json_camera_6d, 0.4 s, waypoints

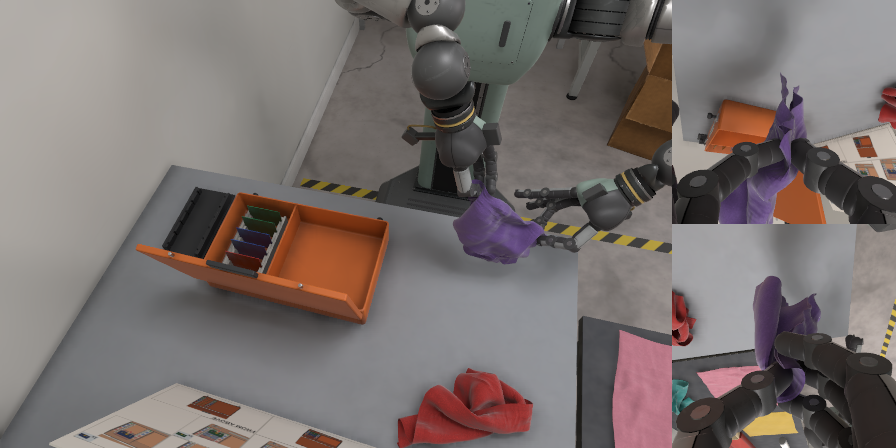R 235 -61 766, 41 62 67, 38 -78 49, 0, tips 0 -3 143, 23 4 144, 0 14 147, -23 1 144. L 378 19 836, -65 49 58, 11 82 -56, 0, tips 0 11 143, 23 -78 145, 0 -6 143, -23 -87 142. Base. Camera 896, -9 -55 -83
{"right": {"position": [0.235, -0.061, 0.766], "rotation": [-0.828, -0.054, 0.558, 0.383, -0.782, 0.493], "gripper": 0.000, "thumb": [0.000, -0.003, 0.143], "index": [0.023, 0.004, 0.144], "middle": [0.000, 0.014, 0.147], "ring": [-0.023, 0.001, 0.144]}, "left": {"position": [0.378, 0.019, 0.836], "rotation": [0.750, 0.300, 0.589, 0.111, 0.821, -0.560], "gripper": 0.000, "thumb": [0.000, 0.011, 0.143], "index": [0.023, -0.078, 0.145], "middle": [0.000, -0.006, 0.143], "ring": [-0.023, -0.087, 0.142]}, "base": [0.000, 0.000, 0.000]}

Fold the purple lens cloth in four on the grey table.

{"right": {"position": [0.228, -0.063, 0.792], "rotation": [-0.843, -0.033, 0.538, 0.348, -0.794, 0.498], "gripper": 0.000, "thumb": [0.000, 0.004, 0.139], "index": [0.023, 0.004, 0.144], "middle": [0.000, 0.003, 0.144], "ring": [-0.023, 0.001, 0.144]}, "left": {"position": [0.390, 0.010, 0.827], "rotation": [0.833, 0.312, 0.457, -0.004, 0.829, -0.560], "gripper": 0.000, "thumb": [0.000, 0.003, 0.139], "index": [0.023, -0.078, 0.145], "middle": [0.000, 0.006, 0.138], "ring": [-0.023, -0.089, 0.140]}, "base": [0.000, 0.000, 0.000]}
